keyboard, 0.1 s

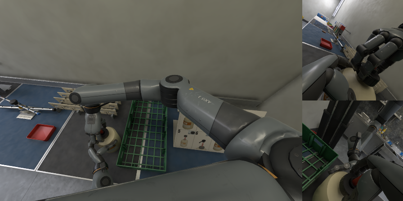R -250 557 213, -2 100 0, -3 0 -100, 56, tips 16 10 124, 27 83 125, 6 83 125, -13 40 67. L -257 612 204, 22 28 93, 97 2 -24, 96, tips 18 20 118, 28 -99 125, 6 -104 125, -17 -101 122. Base. Head -10 53. Camera 1563, 0 80 60, 100 0 0

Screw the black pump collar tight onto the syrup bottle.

R> x18 thumb 0 4 0 index -1 -4 0 middle 0 -4 0 L> x6
